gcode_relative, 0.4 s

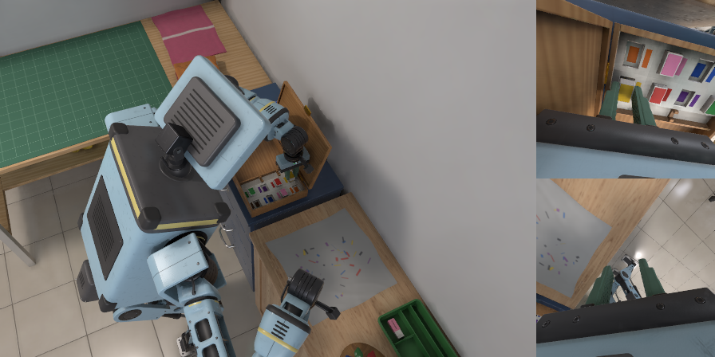R 295 -440 178, 1 0 -100, -64 -76 -1, 40. L 528 67 52, 0 0 -100, -100 1 0, 21. Base. Camera 31 -759 1445, 25 50 -83, 91 -42 1

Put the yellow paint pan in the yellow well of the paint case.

T2 G91 G1 X0.3 Y1.1 Z-4.5 A0.0 B0.0 C0.0 S0.0
